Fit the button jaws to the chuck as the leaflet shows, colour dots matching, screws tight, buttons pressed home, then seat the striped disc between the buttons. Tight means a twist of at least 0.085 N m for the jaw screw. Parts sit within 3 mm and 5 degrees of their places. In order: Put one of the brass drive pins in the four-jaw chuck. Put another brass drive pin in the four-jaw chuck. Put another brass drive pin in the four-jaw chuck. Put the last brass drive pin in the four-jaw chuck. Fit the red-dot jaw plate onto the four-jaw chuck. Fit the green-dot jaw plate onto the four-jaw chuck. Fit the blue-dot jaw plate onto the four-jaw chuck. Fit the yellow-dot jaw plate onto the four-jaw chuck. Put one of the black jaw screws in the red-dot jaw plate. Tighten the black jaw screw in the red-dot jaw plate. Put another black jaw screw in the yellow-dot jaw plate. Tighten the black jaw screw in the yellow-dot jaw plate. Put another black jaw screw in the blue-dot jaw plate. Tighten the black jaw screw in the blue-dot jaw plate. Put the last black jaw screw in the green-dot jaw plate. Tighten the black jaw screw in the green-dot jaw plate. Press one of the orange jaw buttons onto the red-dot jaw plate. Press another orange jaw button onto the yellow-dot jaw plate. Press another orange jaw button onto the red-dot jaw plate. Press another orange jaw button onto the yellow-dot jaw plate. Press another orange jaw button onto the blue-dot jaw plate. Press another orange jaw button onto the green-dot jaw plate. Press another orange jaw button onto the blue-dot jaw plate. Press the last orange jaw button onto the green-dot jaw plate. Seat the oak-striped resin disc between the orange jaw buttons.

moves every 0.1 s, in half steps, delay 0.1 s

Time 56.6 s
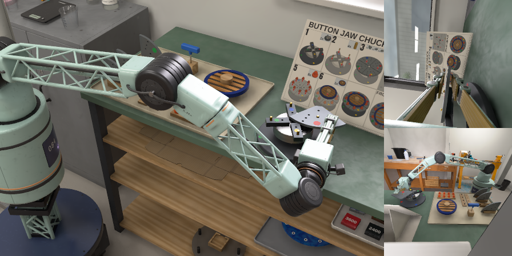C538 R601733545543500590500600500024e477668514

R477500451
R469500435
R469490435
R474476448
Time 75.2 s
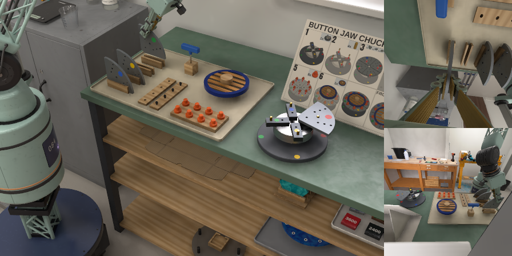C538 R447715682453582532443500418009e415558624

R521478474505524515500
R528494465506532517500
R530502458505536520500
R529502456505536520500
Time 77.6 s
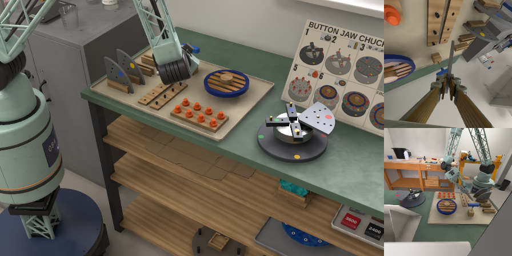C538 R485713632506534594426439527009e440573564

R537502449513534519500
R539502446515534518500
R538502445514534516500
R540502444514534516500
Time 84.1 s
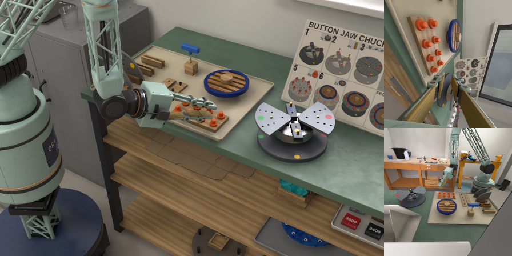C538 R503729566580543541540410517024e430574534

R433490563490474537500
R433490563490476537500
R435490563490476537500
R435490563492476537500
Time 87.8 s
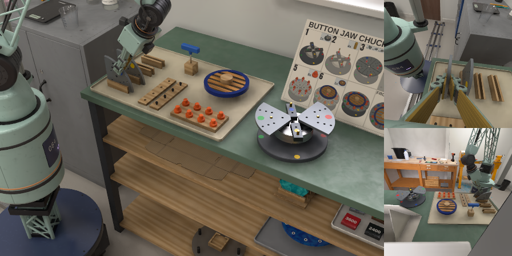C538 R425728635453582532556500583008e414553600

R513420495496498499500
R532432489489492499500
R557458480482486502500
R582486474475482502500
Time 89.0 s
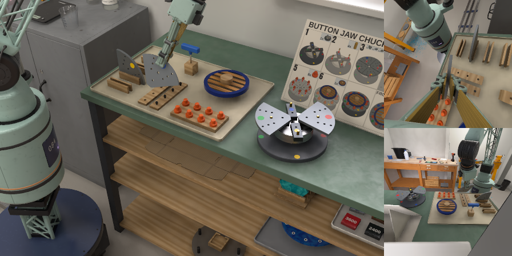C538 R469714619454585474529542586008e423561614

R603506462465476495500
R604508464465476495500
R602508465463476496500
R601506463462474494500
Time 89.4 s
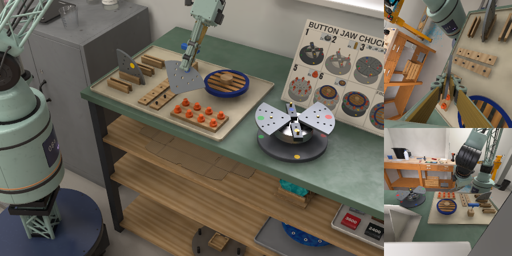C538 R490715612462577449519560578008e435572623

R602506465465474495500
R604506464465474495500
R606508463463474496500
R603508462463474496500
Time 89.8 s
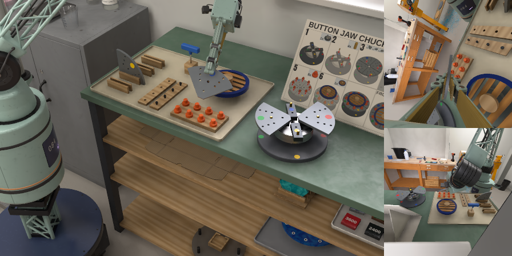C538 R511715605473564428509576564008e447586631

R602506465462474494500
R602506465462474494500
R602506465463472496500
R602506465463472498500
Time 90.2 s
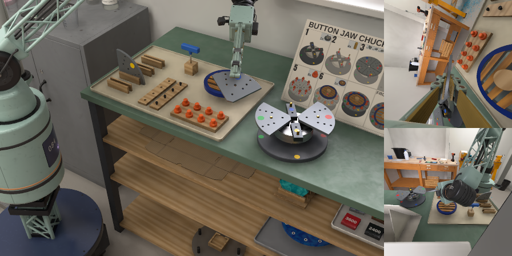C538 R532716597486545412503589545008e458601637

R604506464463472496500
R605508466463474496500
R602508465463474496500
R598510466463474496500
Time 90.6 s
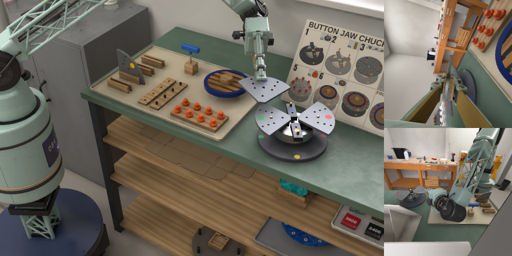C538 R553717590501523403500597523008e468618640

R589514469467474497500
R570532476474478498500
R545546484481484500500
R523550492489490499500
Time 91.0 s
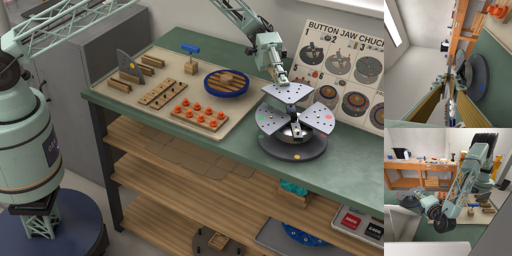C538 R569721585514504401500600504008e476635639

R508538499
R502520499
hold
hold
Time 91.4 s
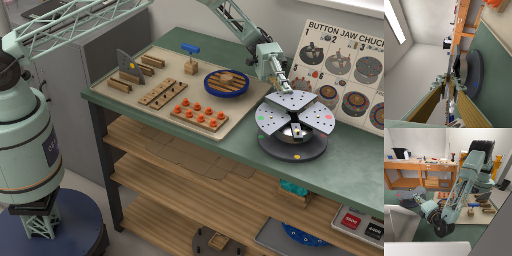C538 R571727584517500401500600500008e479643640

hold
R500502500
R500506500
R498510501
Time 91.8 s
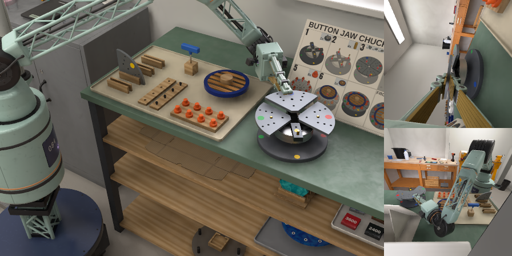C538 R571728584517501401500600501008e479643640

R498512501
R498510501
R500510500498500501500
R500510500
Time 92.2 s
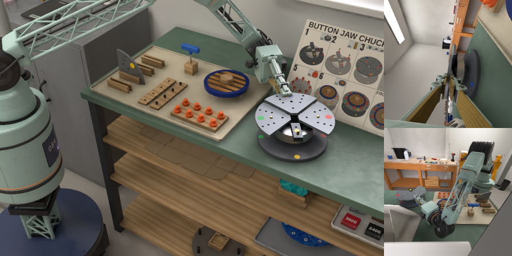C538 R571730584517501401500600501008e480644640

R500512500
R500512500
R500510500
hold
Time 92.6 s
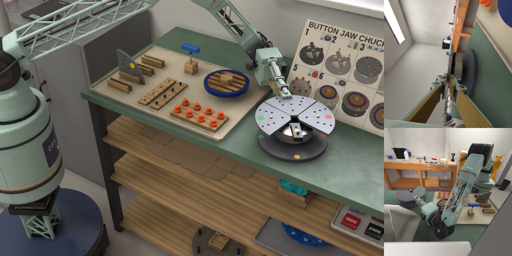C538 R571732584517500401500600500008e480647640

hold
hold
R500500500502500499515
hold
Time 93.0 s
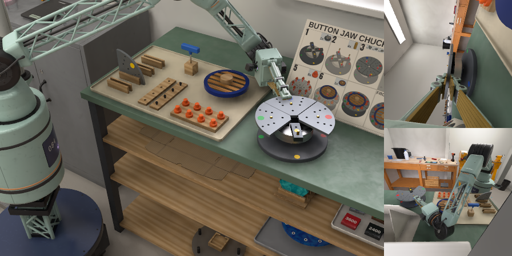C538 R571733584517500401500600500008e480647640

hold
hold
R497500510
R495500529
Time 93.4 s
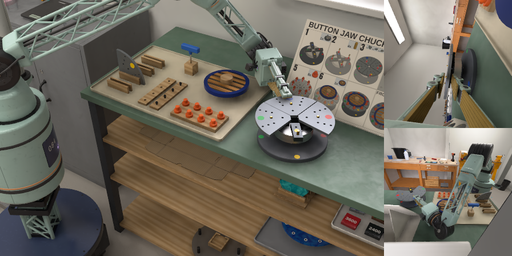C538 R571733584517500401500600500024e480647640

R493500553
R490498569
R489490565
R491478548
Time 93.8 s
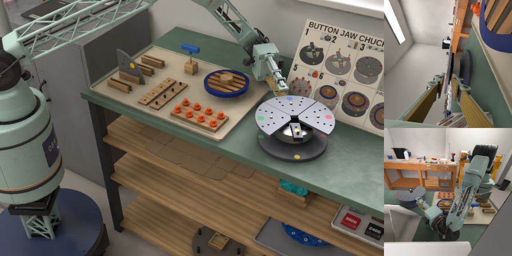C538 R569732595517501401500600501024e479648646

R486472526504504501500
R470478517510510505500
R453486518517516507500
R438492522524522509500
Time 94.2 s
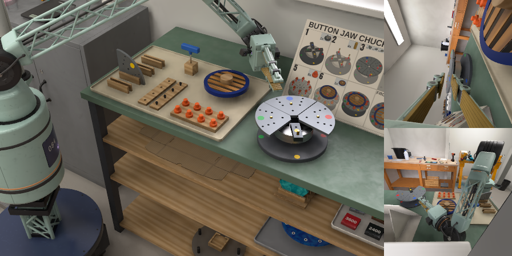C538 R565728601513505401498600505024e475644650

R428494525529526509500
R424494526531530510500
R424496526534530512500
R424496524534532512500
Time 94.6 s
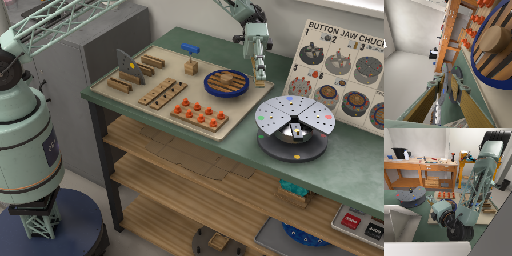C538 R550727606497524403494597524024e471633651

R422494525534532512500
R422498527534532512500
R422494527534532512500
R424496526532532512500
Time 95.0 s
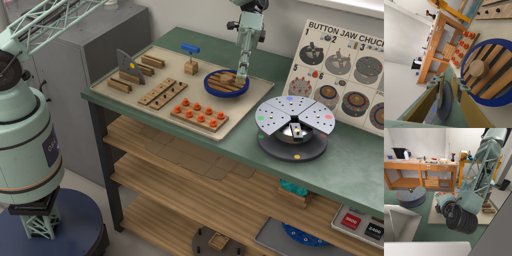C538 R534726611478543412493589545024e467622647

R424496524532532514500
R424496526534532512500
R424496526534532512500
R422494527534532512500
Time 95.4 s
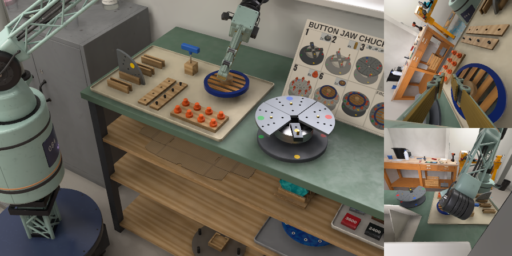C538 R519725617459557429496577563024e463612641

R422496527534530514500
R422494527534530514500
R424494526534532514500
R425494528532532512500
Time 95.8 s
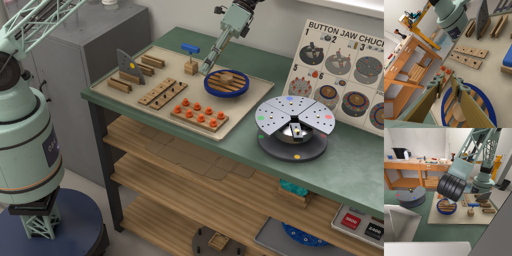C538 R503724622443566450503562579024e460602633

R424494526532532514500
R425494528534532514500
R424494526534532514500
R424492526534530512500
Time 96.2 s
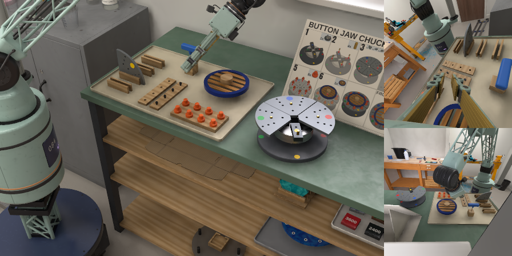C538 R487723627431568477515545588024e457594623

R424494526534530512500
R425492528534530512500
R427494527532530514500
R425492528532530514500
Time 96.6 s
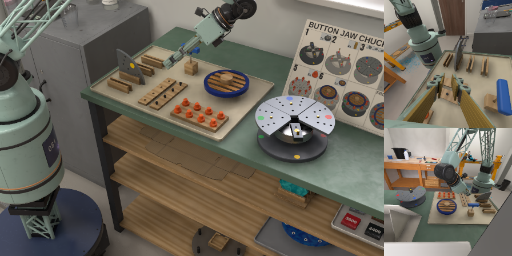C538 R471722633424564504528527592024e453586613

R426494525534530512500
R424492526534530512500
R426494525532528512500
R427498527529526511500
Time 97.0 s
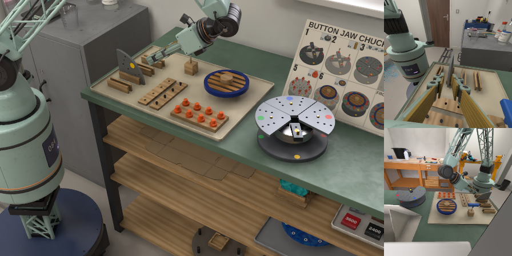C538 R456721639422554532544510589024e450582604

R423506533525522510500
R416520544517516507500
R418532551510510505500
R428536548
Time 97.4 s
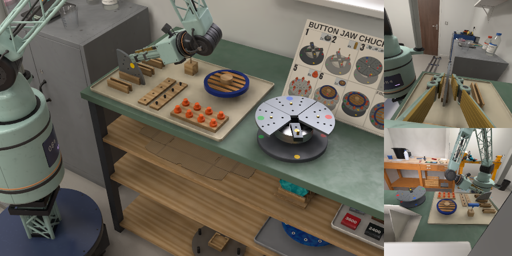C538 R439723646424543549555500584024e450581599

R443532537
R458522525
R475512515
R492506507
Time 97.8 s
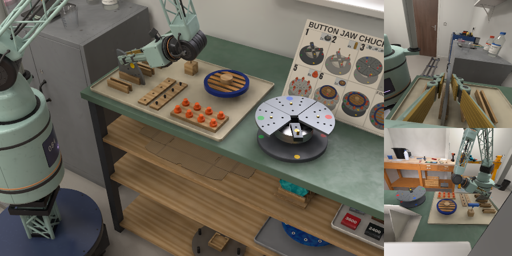C538 R428729653425542551556500583024e451583604

hold
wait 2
R499500498500500500476
hold
hold
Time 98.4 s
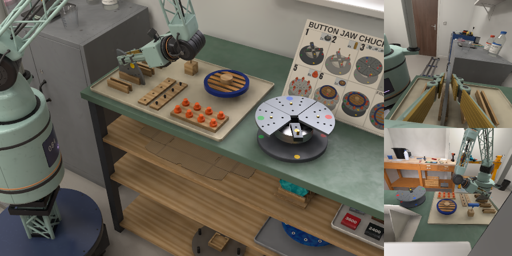C538 R428730654425542551556500583024e451583605

hold
hold
hold
R498492501
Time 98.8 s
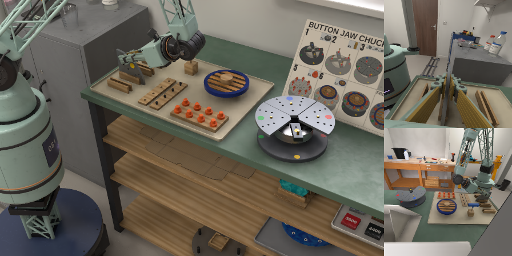C538 R428730654425542551556500583009e451583605

R498472501
R500446500
R502418499
R507408496499504503500
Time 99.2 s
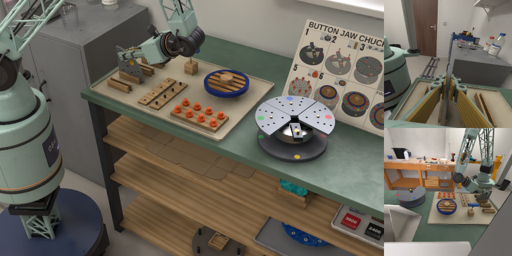C538 R428724654425543550556500583009e447579604

R513418489498508505500
R523442481498514511500
R535468473497522516500
R547490465494528519500
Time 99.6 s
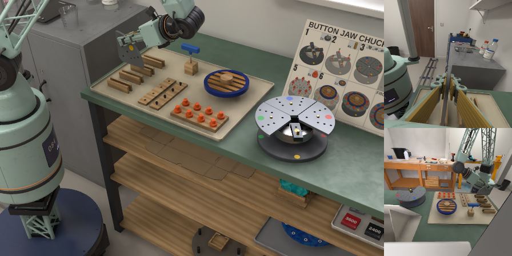C538 R430708652427544553560503580009e436568600

R553502456492532520500
R555504456492532520500
R556504453492532520500
R558504453490532520500
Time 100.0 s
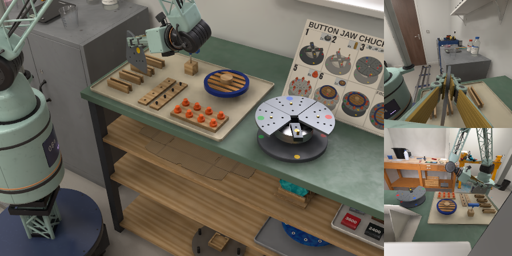C538 R440707644434537566574517565009e441571588

R559504450490532520500
R561504451490534520500
R563504451490534520500
R566504447493532522500
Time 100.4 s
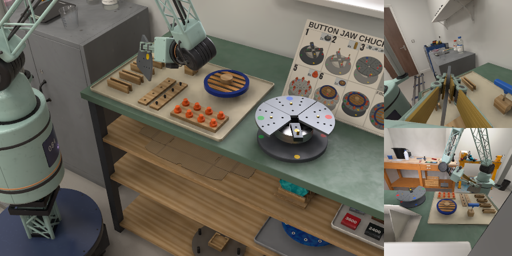C538 R453708634446533577583532545009e445576575

R568504445493532522500
R570506444495532523500
R569506442495532523500
R573506441496532525500
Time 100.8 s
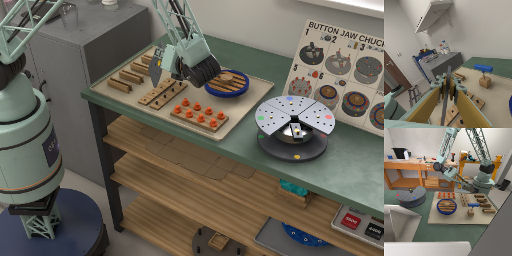C538 R467709623459530586584548524009e447580562

R574504439496532525500
R578506439498532524500
R582506436498532526500
R583508433500532525500
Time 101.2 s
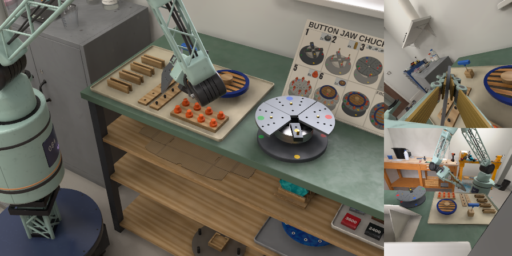C538 R482710610473526593578563505009e449586550

R586506430501532527500
R586506430503532527500
R590506429503532527500
R591506426505532526500
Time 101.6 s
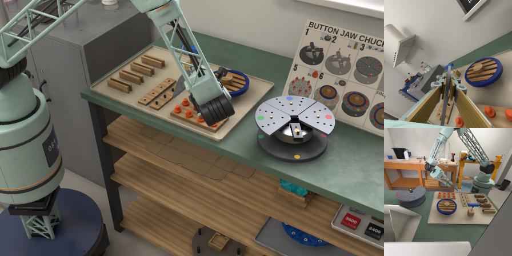C538 R500712597487522597563577491009e452593539

R592506428506530523500
R592506428506528523500
R592506428508528525500
R591506426508526525500
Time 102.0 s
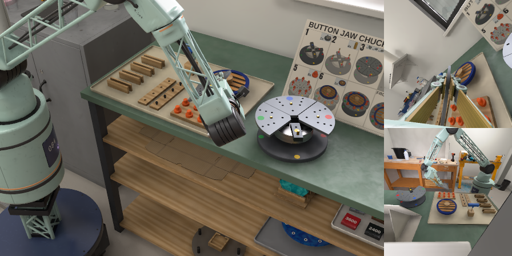C538 R518713582501518598546587483009e455602529

R589506427510526522500
R590506429511526519500
R592506428511524519500
R592506428513522519500
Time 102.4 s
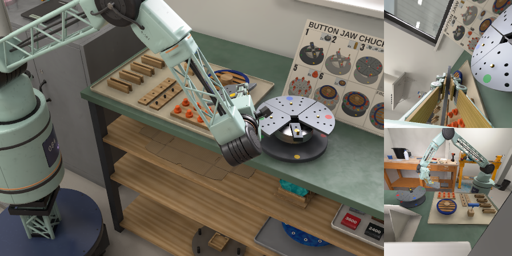C538 R537714567512514598528595483009e458613521

R592506430513522519500
R592506428514522516500
R591506426513522514500
R592508428515520512500
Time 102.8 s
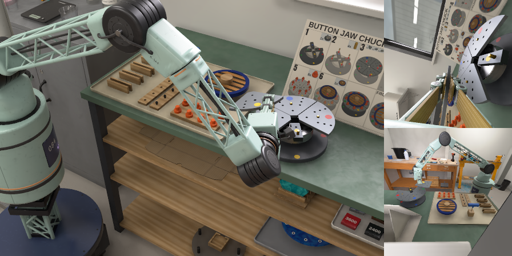C538 R555716552521509597512598488009e462628513

R592506430515518512500
R589506433514516510500
R578506439513516506500
R563516451511516502500
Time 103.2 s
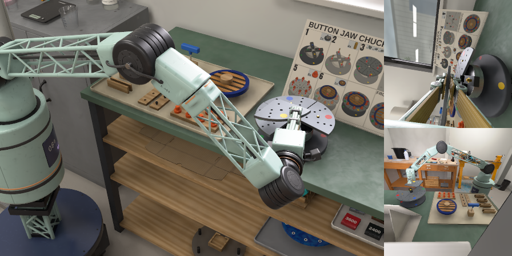C538 R574717537527505596502600494009e467647507

R543536466511514501500
R528546482
R515544495
R505528502
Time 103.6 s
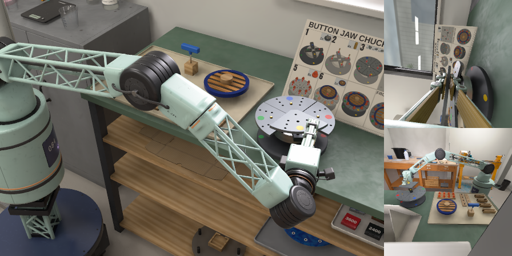C538 R583724529533500594500600500009e469662503

R501512504
hold
hold
hold
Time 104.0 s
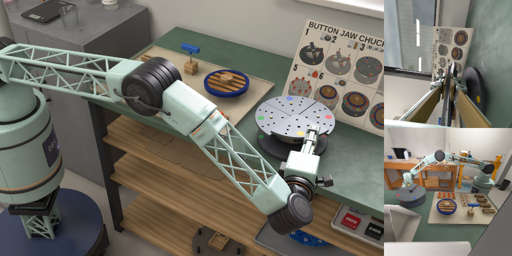C538 R584728529535500594501600500009e470665503

R500498500
R500498500501500502500
R500496500
hold
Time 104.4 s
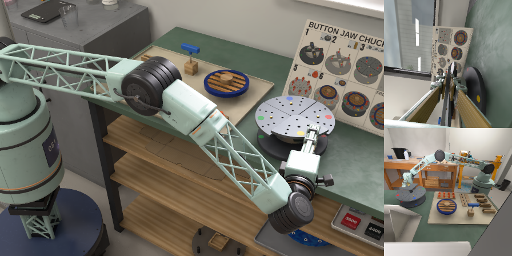C538 R584728529535500594500600500009e470665503

hold
hold
R500502500
R500506500
R499510498
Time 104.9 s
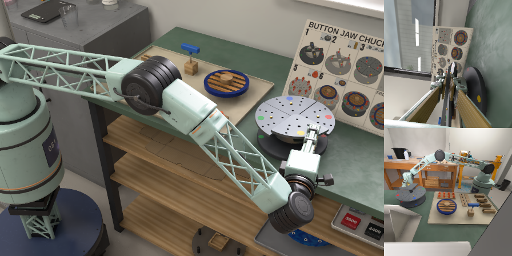C538 R584727529535500594500600500009e470664503

R499510498
R499510498
R500512500
R498512501
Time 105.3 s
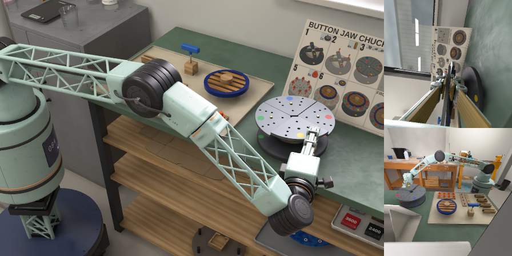C538 R584730529535500594500600500009e470666503

R498512501
R500512500
hold
R500502500
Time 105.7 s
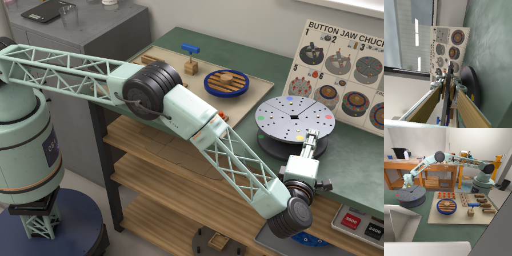C538 R584732529535500594500600500009e470668503

hold
hold
R500500500500500500511
hold
